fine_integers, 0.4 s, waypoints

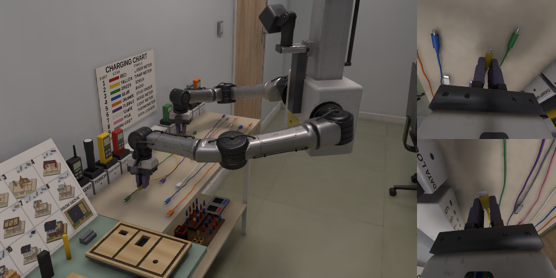R 533 -313 58, 0 0 -100, -94 33 0, 15. L 715 133 52, 4 8 -100, 90 -44 0, 10. Base. Camera 667 1362 768, -14 -90 -41, -99 16 0
53345,-31300,5762,18144,-25598,-41,1493,71504,13261,5219,-26242,-16364,-1191,1049,0,0,0

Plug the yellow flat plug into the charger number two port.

56744,-25560,6427,24041,-20141,-76,0,71032,12875,5828,-29191,-10650,-1328,0,-1,-2,-2
